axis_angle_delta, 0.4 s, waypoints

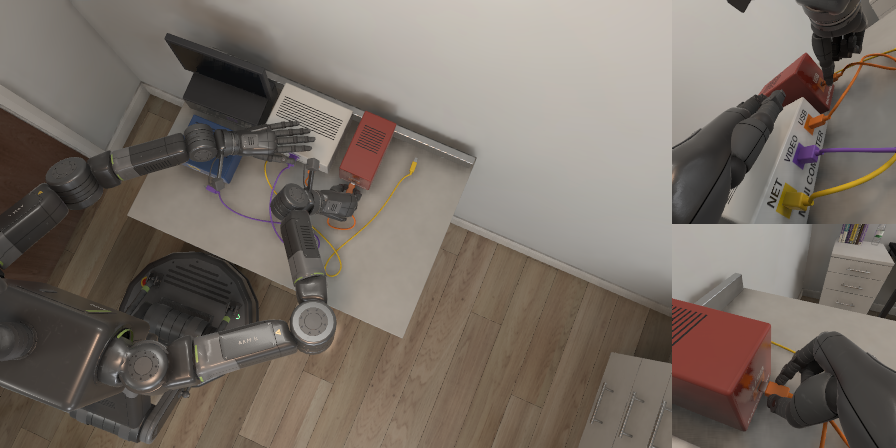R 553 -457 50, 53 -5 -85, -6 -100 2, 4, tips 17 33 125, 17 60 126, 6 46 63, -10 44 55, -22 42 50. L 582 -250 68, 26 -34 -91, -38 83 -42, 29, tips 55 -104 75, 26 -143 97, 4 -153 102, -18 -145 97, -40 -123 85. Base. Camera 271 -523 1363, 14 5 -99, 35 -94 0

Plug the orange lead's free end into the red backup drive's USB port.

right position: 0.3 0.0 0.0; gripper: 0.0; thumb: 0.1 1.5 -0.4; index: 0.2 -1.5 -0.5; middle: 0.0 0.0 0.0; ring: 0.0 0.0 0.0; little: 0.1 -0.1 0.1
left position: 0.0 0.0 0.0; gripper: 3.0; thumb: 0.0 0.0 0.0; index: 0.0 0.0 0.0; middle: 0.0 -0.1 0.0; ring: 0.0 0.0 0.0
base: 0.0 0.0 0.0
